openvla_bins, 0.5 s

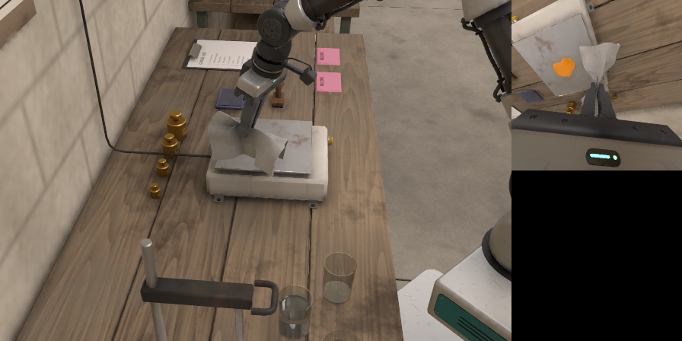R -22 -90 1241, -25 67 70, -52 51 -68, 7. Camera 1716, 0 -80 -60

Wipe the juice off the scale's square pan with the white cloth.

137 167 182 127 135 133 10
